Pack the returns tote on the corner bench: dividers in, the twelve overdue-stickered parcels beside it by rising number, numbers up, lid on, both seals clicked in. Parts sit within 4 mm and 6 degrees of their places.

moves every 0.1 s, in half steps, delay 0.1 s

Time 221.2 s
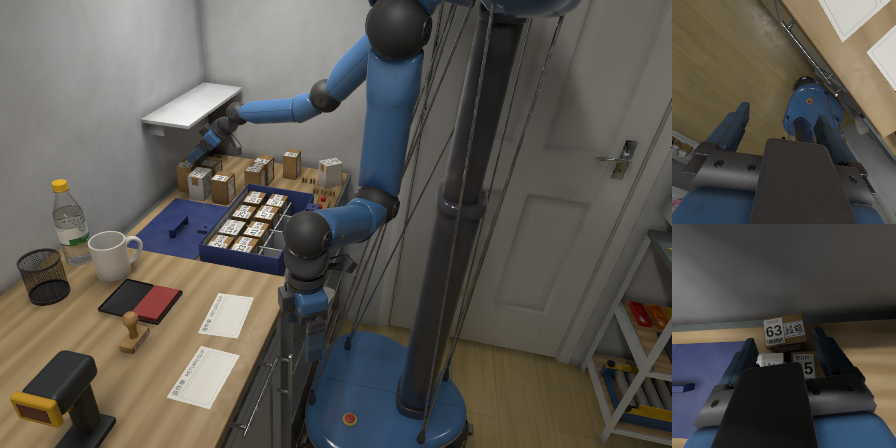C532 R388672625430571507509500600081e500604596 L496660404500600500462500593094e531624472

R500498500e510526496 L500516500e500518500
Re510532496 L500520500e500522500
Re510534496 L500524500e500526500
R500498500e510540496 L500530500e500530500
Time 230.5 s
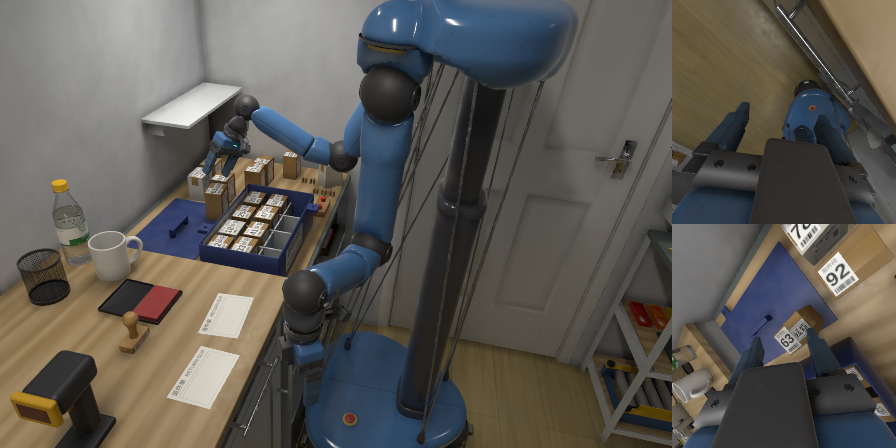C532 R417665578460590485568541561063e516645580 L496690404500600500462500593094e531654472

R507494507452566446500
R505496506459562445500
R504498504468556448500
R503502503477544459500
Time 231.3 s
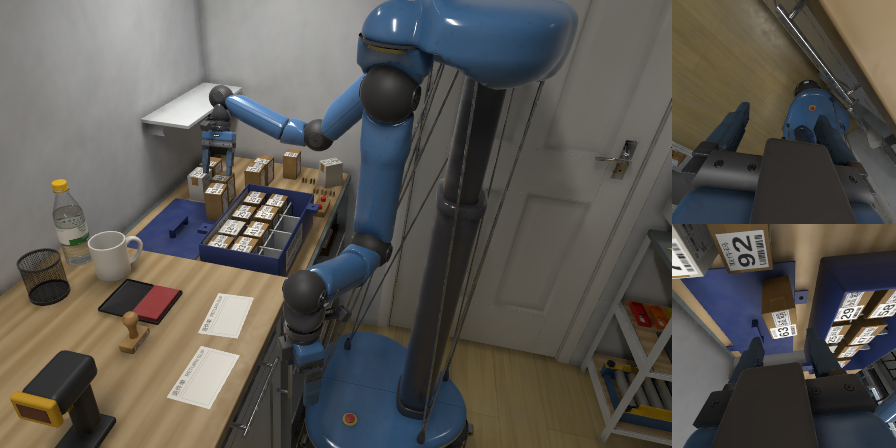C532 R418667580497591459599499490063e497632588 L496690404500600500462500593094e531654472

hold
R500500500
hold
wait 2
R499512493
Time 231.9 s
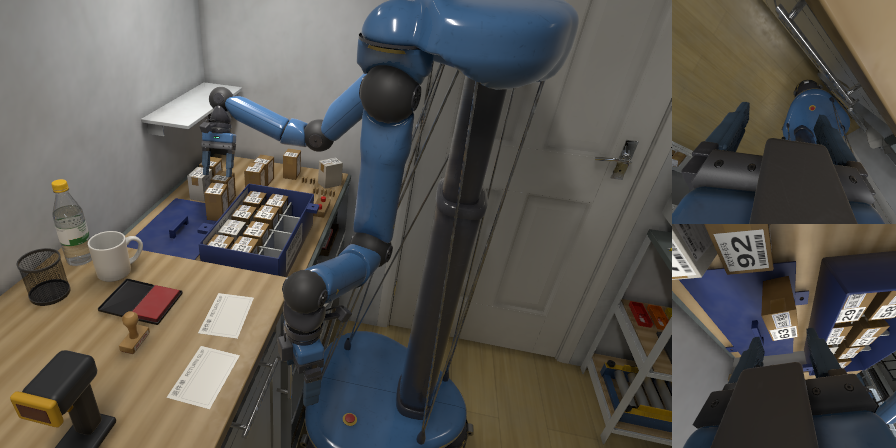C532 R418668579496591460600500490063e497633588 L496690404500600500462500593094e531654472

R498526489
R497534487
R498534486
R498528486
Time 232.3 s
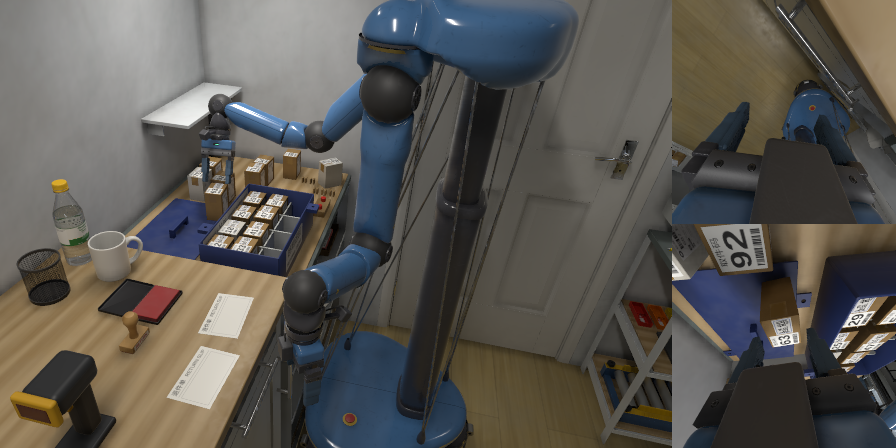C532 R418674577496591460600500490063e497633587 L496690404500600500462500593094e531654472

R499522490
R500516494
R500512494501500501497
R499508496
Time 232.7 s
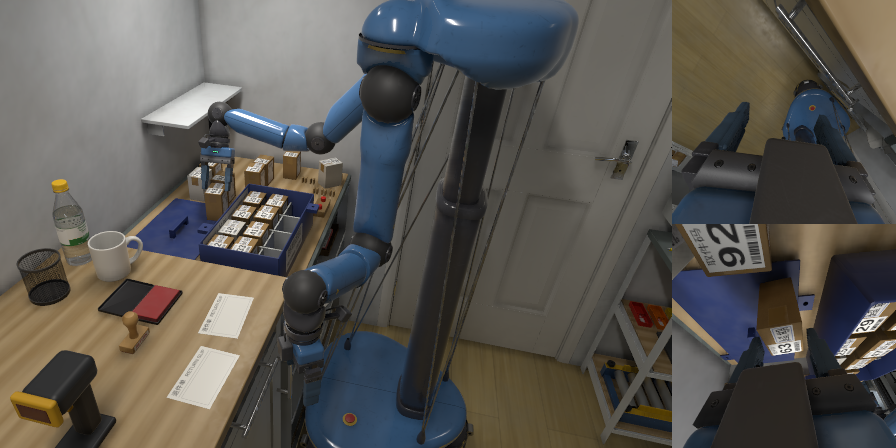C532 R417678575496591460600500490063e498634586 L496690404500600500462500593094e531654472

R500504497
R500502500500500500497
R500500500500500500497
R500500500500500500497
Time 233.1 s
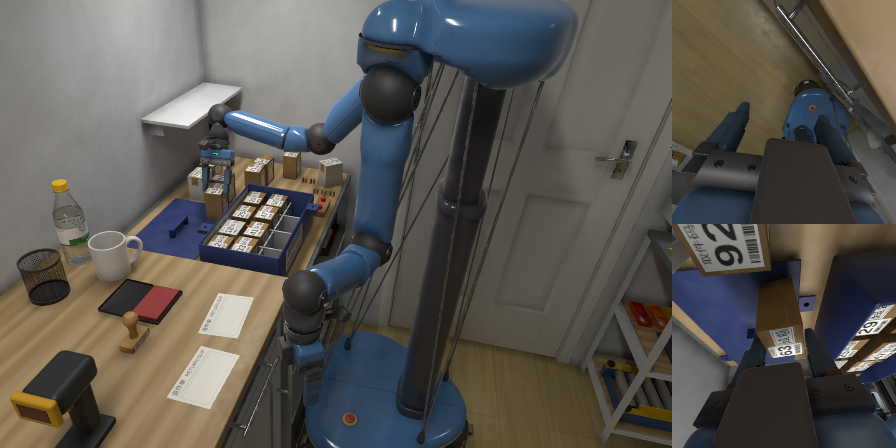C532 R417679575496592460600500490057e498634586 L496690404500600500462500593094e531654472

R500500500500500500497
R500500500500500500497
R500498500499500501497
R500498500499500501497
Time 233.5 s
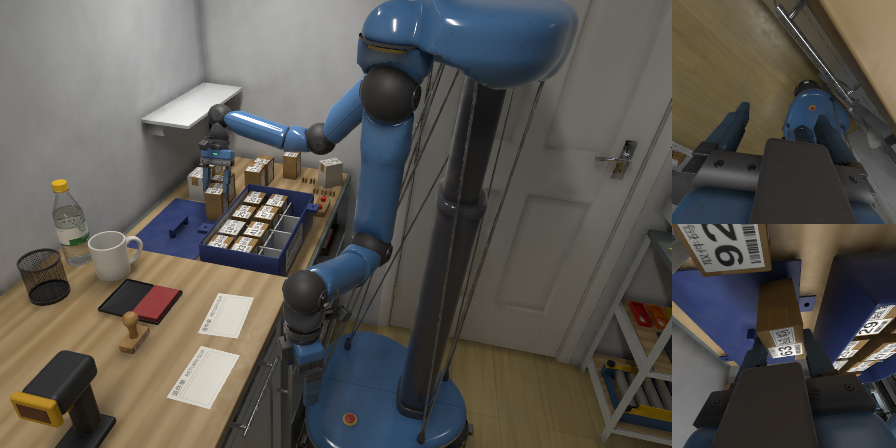C532 R417679574496592460600500490052e498634586 L496690404500600500462500593094e531654472

R500498500500500500497
R500498500500500500497
R501496499
R503480497500500500497
R503460492499502501500
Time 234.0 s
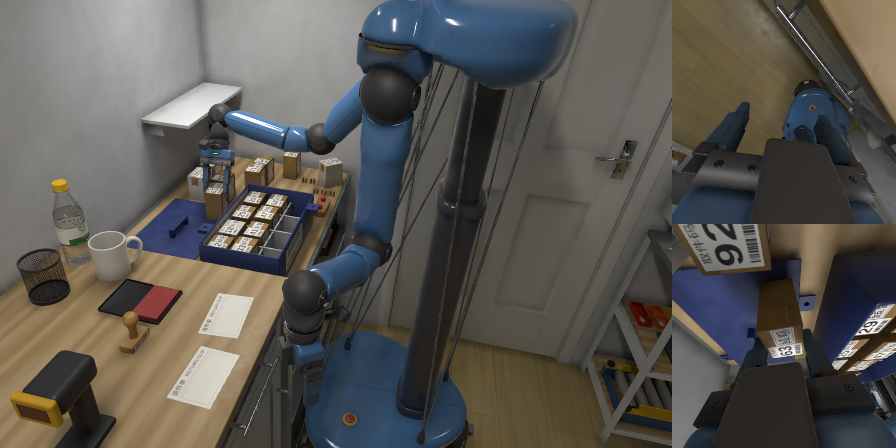C532 R418678574496591460600500490052e498634586 L496690404500600500462500593094e531654472

R508434476497502505500
R517414458495502510500
R525408441494504514500
R536414426492504515500
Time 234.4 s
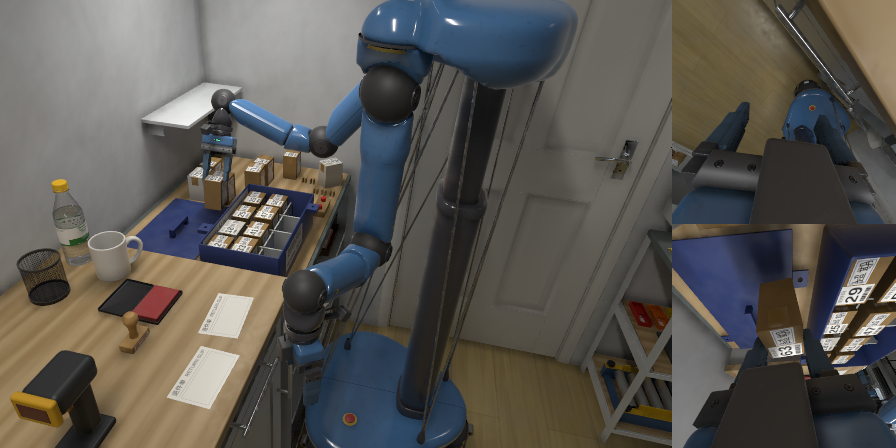C532 R420663568490590458599506488052e500636584 L496690404500600500462500593094e531654472

R545428412492502512500
R551444404492502509500
R561468400493506504500
R567488398493506498500
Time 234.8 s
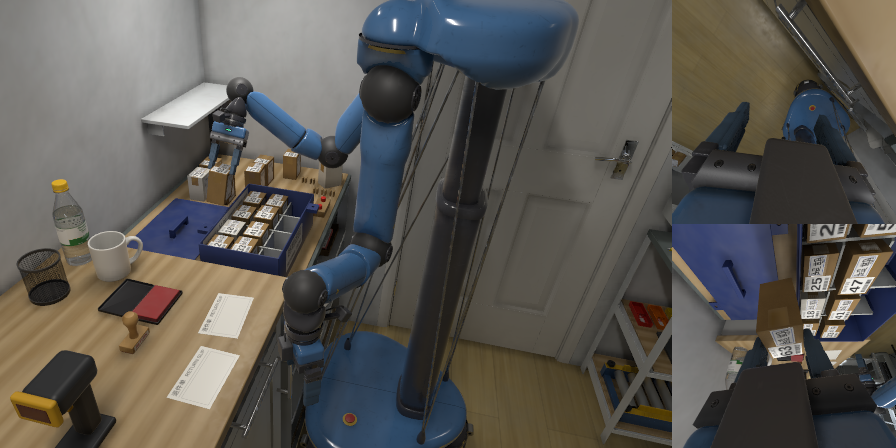C532 R430649548480586453598514485052e507641577 L496690404500600500462500593094e531654472

R573500398496506493500
R576504398498504489500
R577506397498504489500
R577508397501504489500
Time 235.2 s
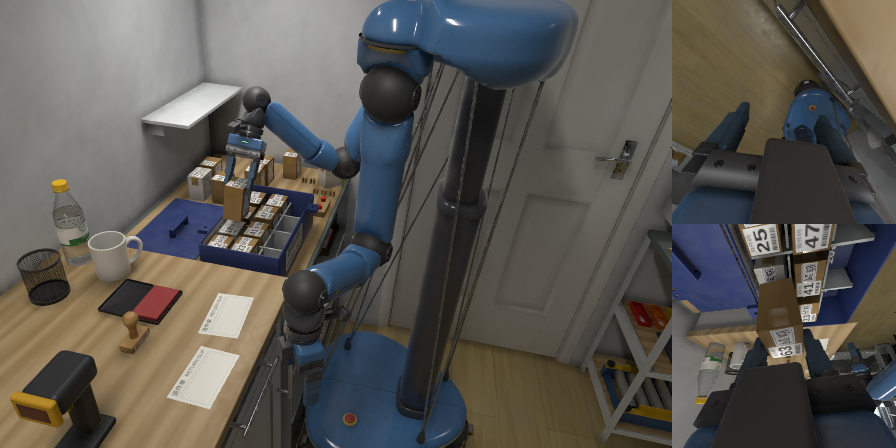C532 R448649523484586452598507480052e520646568 L496690404500600500462500593094e531654472

R575510401502502487500
R571512408503502489500
R557518425505502488500
R543522446506500486500
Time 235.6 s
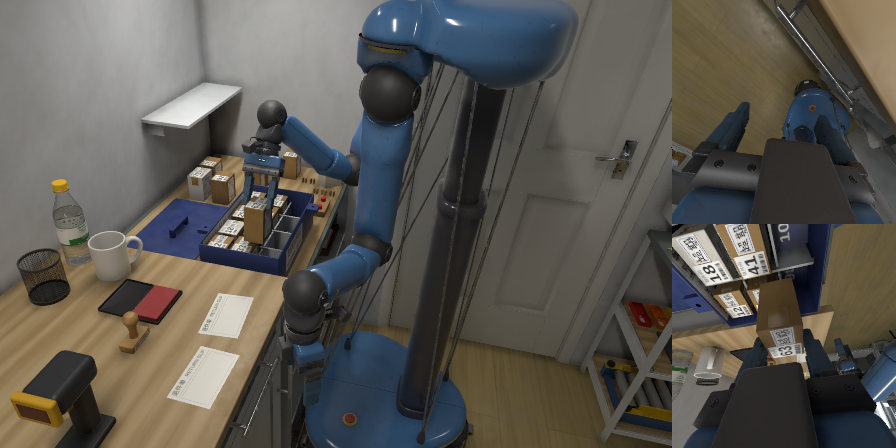C532 R463652503491589456597499478052e525647561 L496690404500600500462500593094e531654472

R526522469506498489500
R514518485505498493500
R506510495
hold
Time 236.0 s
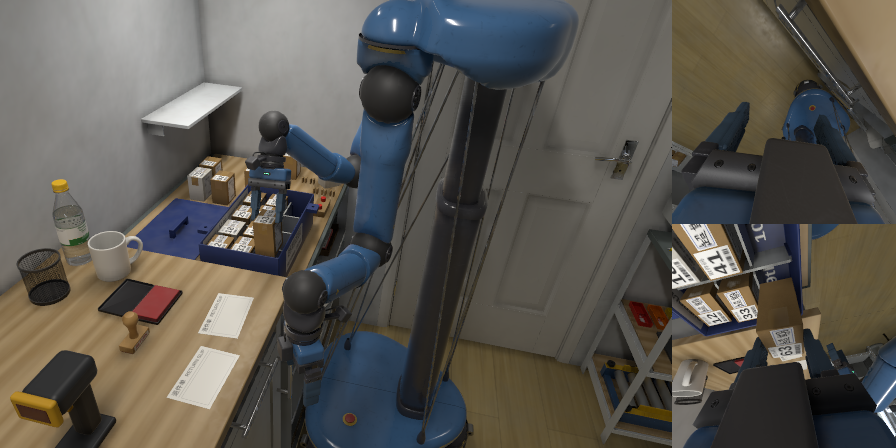C532 R467656499496591459597494478052e526647559 L496690404500600500462500593094e531654472

hold
hold
hold
R500522500501500499500
R500546500
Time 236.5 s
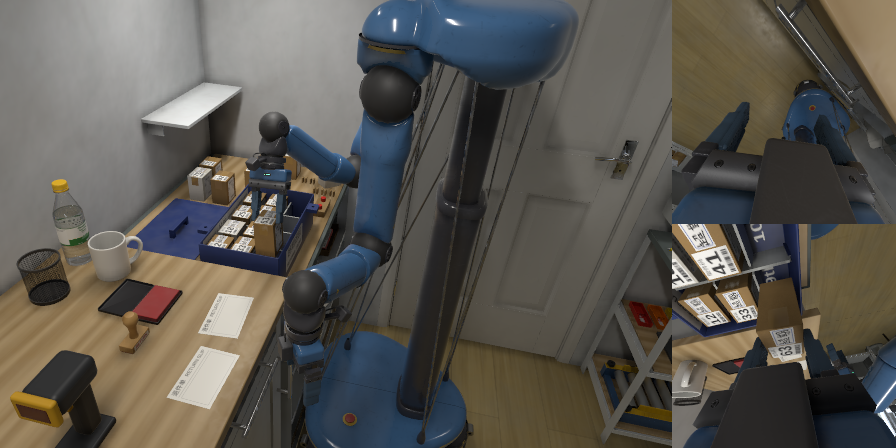C532 R467658498497591459597494478052e526647559 L496690404500600500462500593094e531654472

R501564501
R501570501
R501564501
R500554500
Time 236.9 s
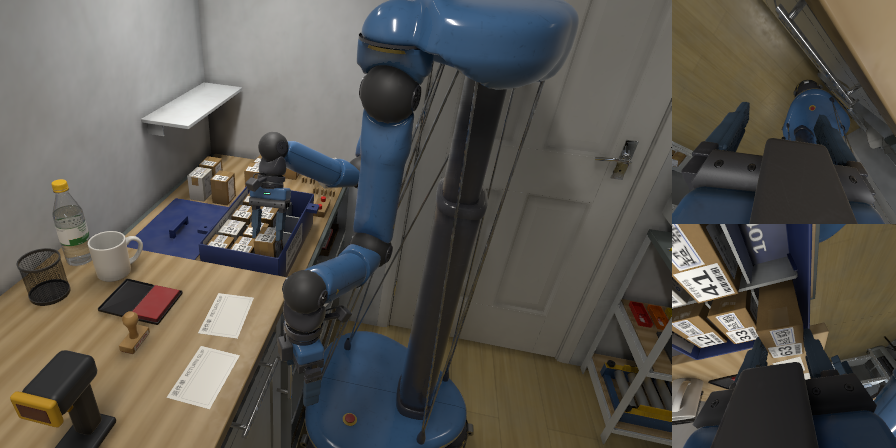C532 R467671499497591460597494478052e530649562 L496690404500600500462500593094e531654472

R500540500
R501530501
R500520500
R500514500500500500503
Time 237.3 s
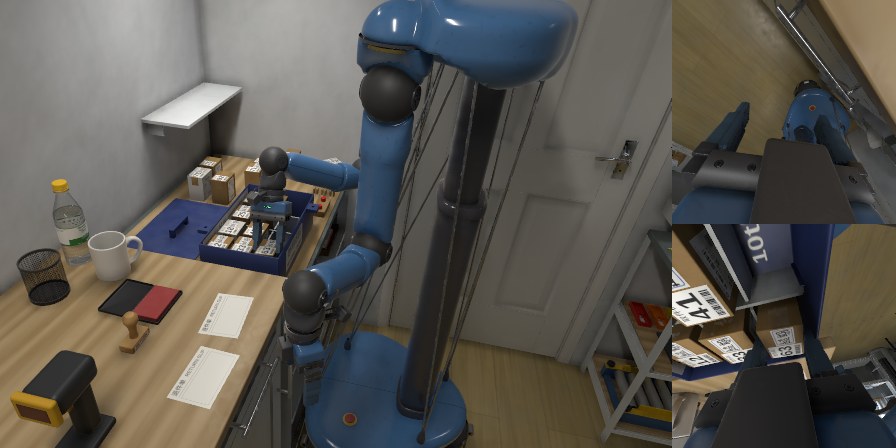C532 R467680499497591460597494478052e533650564 L496690404500600500462500593094e531654472

hold
hold
hold
hold
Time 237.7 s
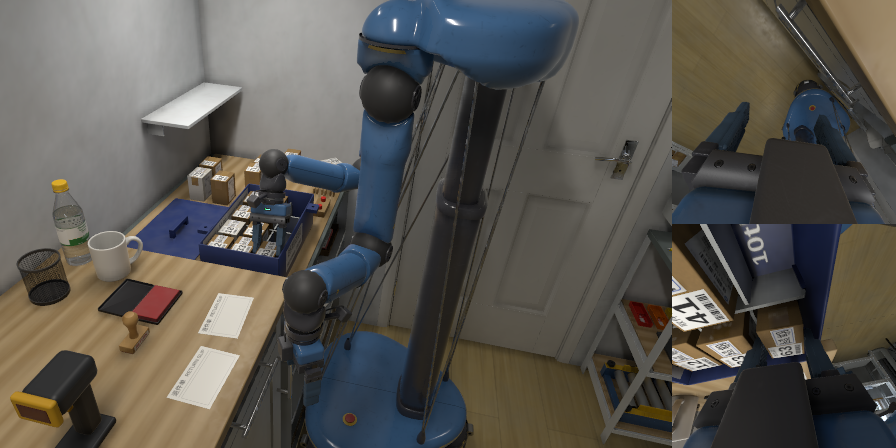C532 R467681499497591460597494479055e534650564 L496690404500600500462500593094e531654472

R500500500
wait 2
R500478500
R500458500
R498454504
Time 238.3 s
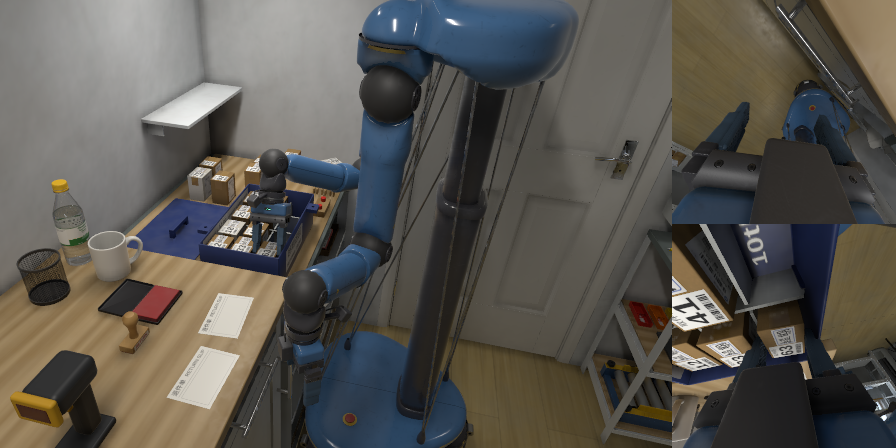C532 R468678499497591460597494479055e533650563 L496690404500600500462500593094e531654472

R498458515500500500509
R490466543503500500500
R484476573507500502500
R478492602510498502500
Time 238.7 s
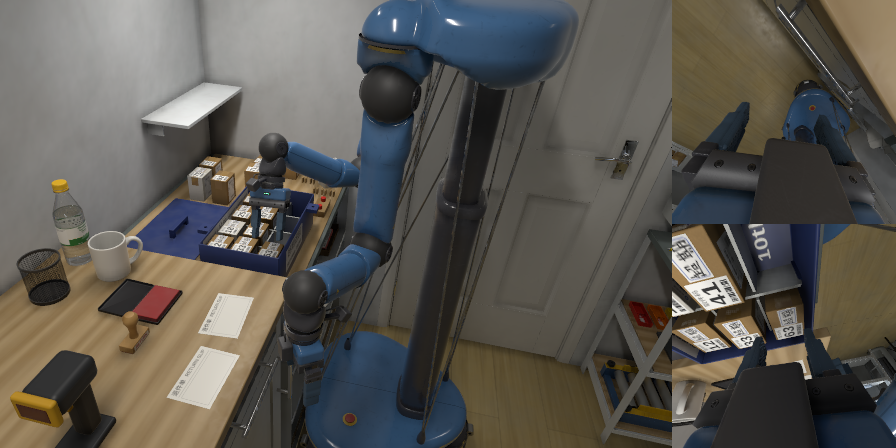C532 R466670503496592460597494478055e531650563 L496690404500600500462500593094e531654472

R473506620511498503500
R470512629511500506500
R470512629511500509500
R470512626512500511500
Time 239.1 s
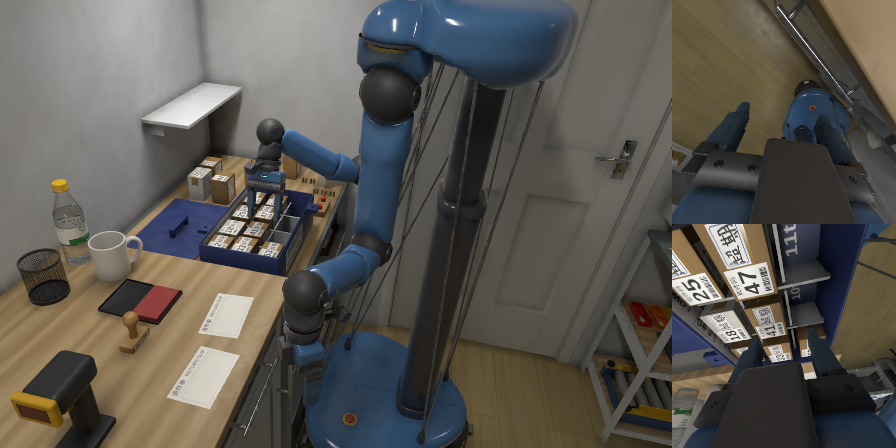C532 R460671531493594468598500479064e533651571 L496690404500600500462500593094e531654472

R470510620512500511500
R475506602511500509500
R481502578508500506500
R488502553
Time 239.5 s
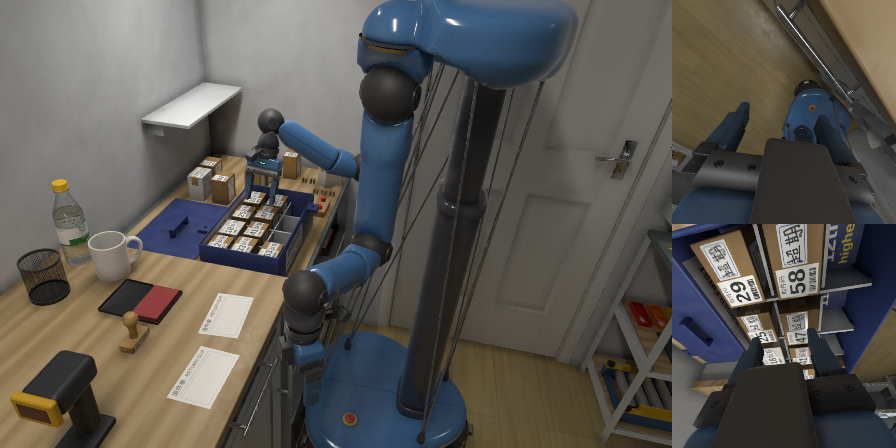C532 R455672553487596474597508479064e534651575 L496690404500600500462500593094e531654472

R492500534506500500500
R496498517
hold
R500500500500500500500
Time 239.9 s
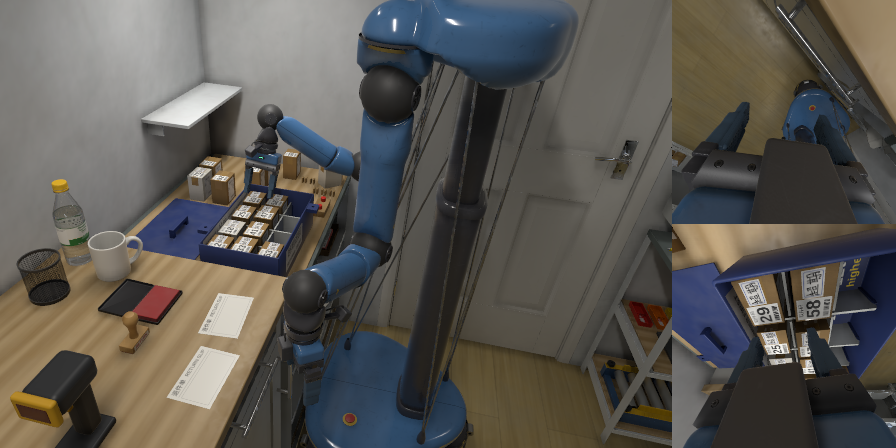C532 R453672562486596477597509480064e533651576 L496690404500600500462500593094e531654472

hold
hold
L501496501
R500502500e503492500 L500490500e500492500
Re508484501 L500484500e500482500
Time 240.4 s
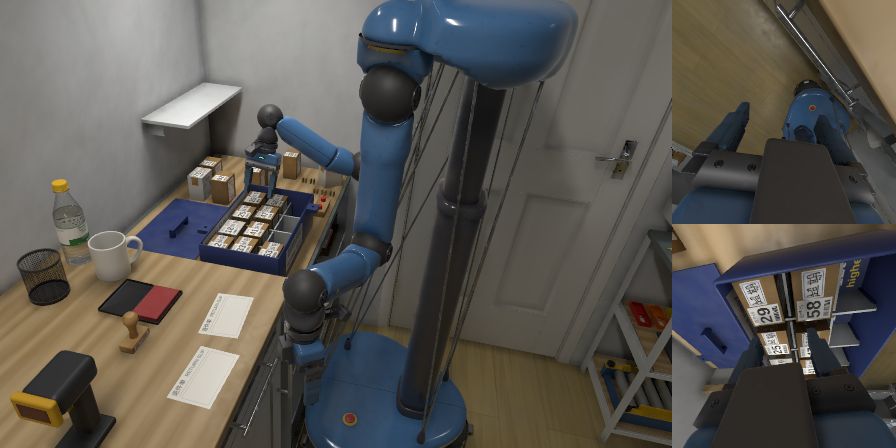C532 R453672562486596477597509480064e533651576 L496689404500600500462500593094e531653472

Re510478499 L501478499e500476500
Re511476501 L503474500e500474500
Re513472499 L500470500e500468500
Re513466499 L500466500e500464500
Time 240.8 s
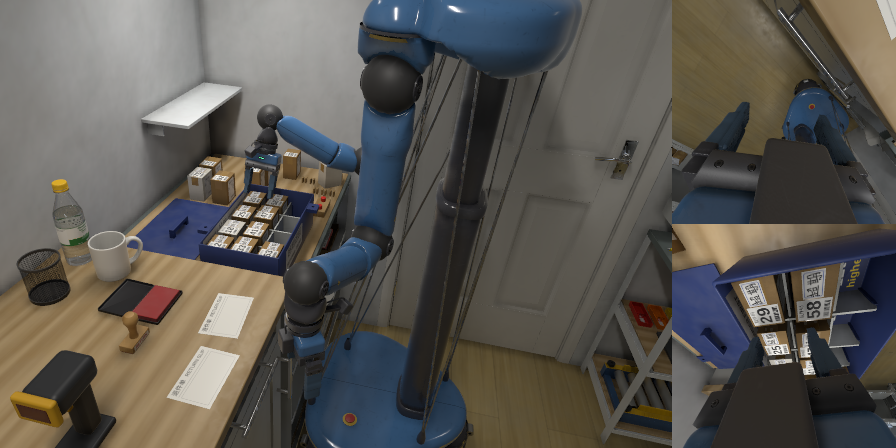C532 R453673562486596477597509480064e535647576 L496684404500600500462500593094e531649472

Re514464501 L500462500e500460500
Re513462499 L500460500e500460500
Re511462501 L500458500e500460500
R500500500e511462501 L500458500e500460500
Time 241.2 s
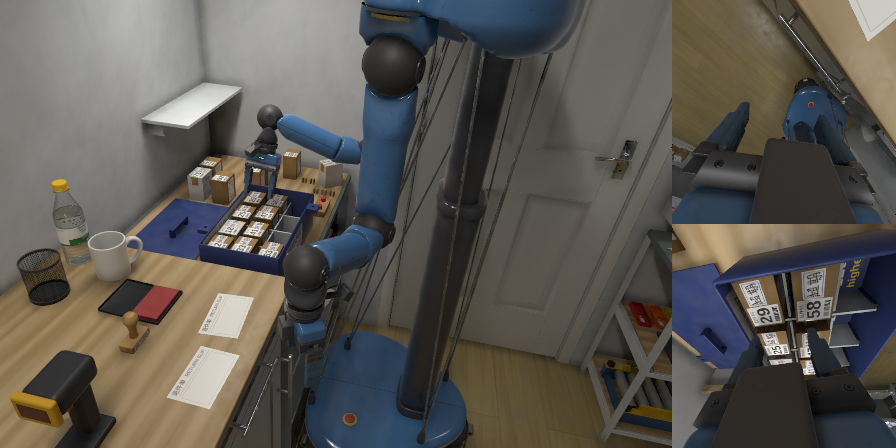C532 R453673562486596477597509480064e537639577 L496675404500600500462500593094e531640472

Re510462499 L500458500e500460500
Re508462501 L500462500e500460500
Re508462501 L500464500e501460501
R500498500e506466500 L500468500e501464501
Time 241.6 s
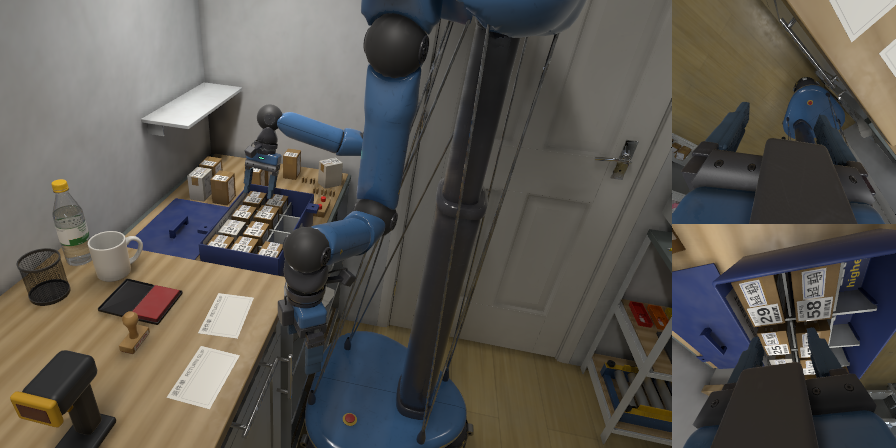C532 R453673561486596477597509480064e539631577 L496666404500600500462500593094e531632472

Re504472499 L500472500e500472500
Re503478500 L500476500e500478500
L500482500e500482500
R500498500 L500488500e500488500
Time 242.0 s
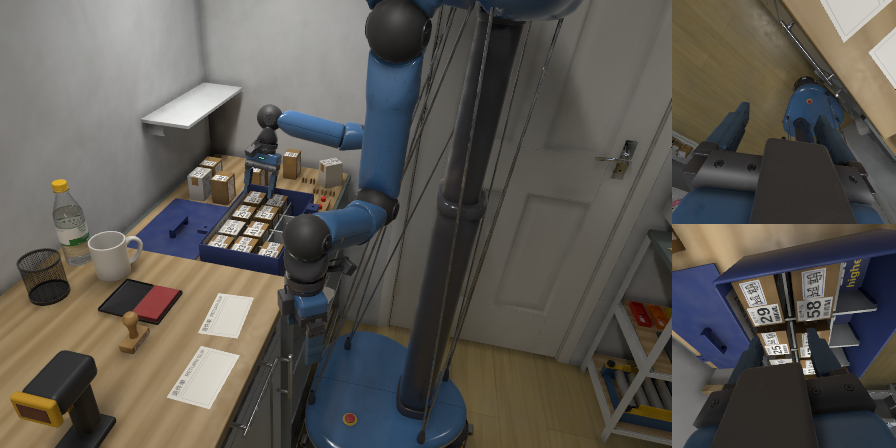C532 R453673561486596477597509480064e540623577 L496660404500600500462500593094e531624472

hold
hold
hold
hold
R497496521501500499500
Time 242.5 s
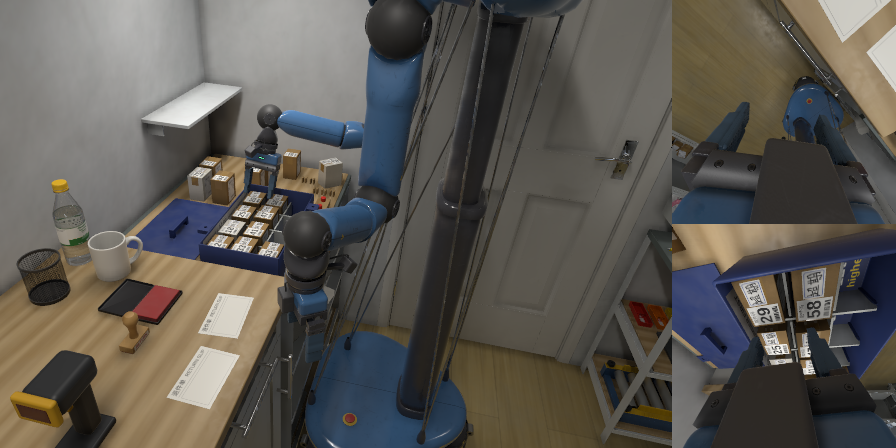C532 R453672561486596477597509480064e541623577 L496660404500600500462500593094e531624472

R494494545504500496500
R489492572509498492500
R484490594512498487500
R481490611515498487500
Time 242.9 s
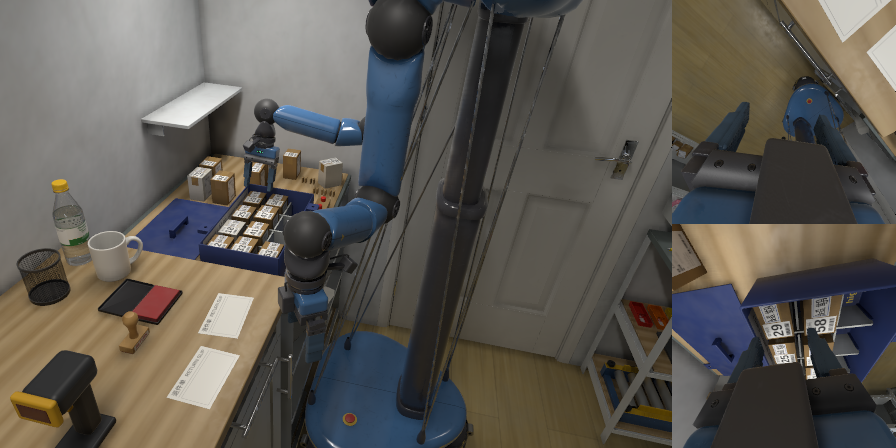C532 R451671573490598481598506481064e537622578 L496660404500600500462500593094e531624472

R480490619516496488500
R480488619516496491500
R479486618516498494500
R479486615516498497500
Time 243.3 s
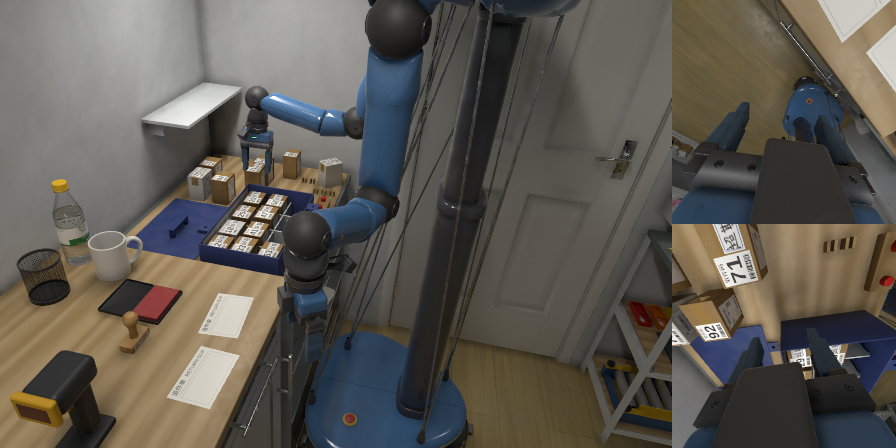C532 R446669599499600492599500483064e526619583 L496660404500600500462500593094e531624472

R479490606511498498500
R482502585507500499500
R486510563506500500500
R492514539
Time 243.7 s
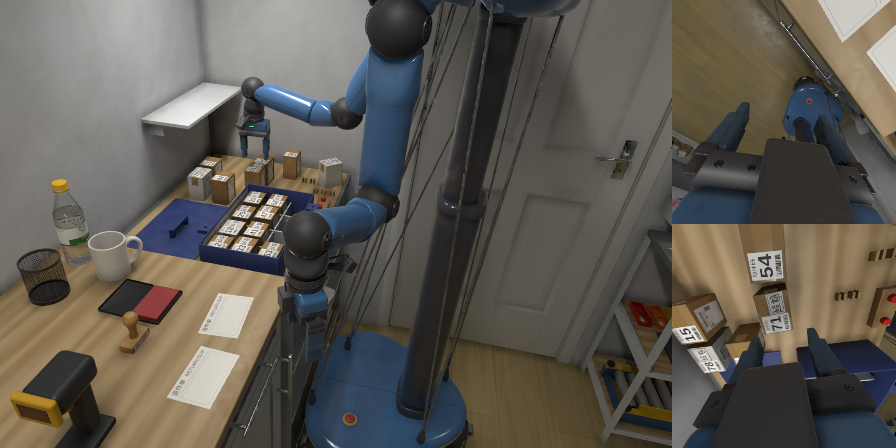C532 R442669621500600499599500484064e516614592 L496660404500600500462500593094e531624472

R496514520
R498508507
hold
hold
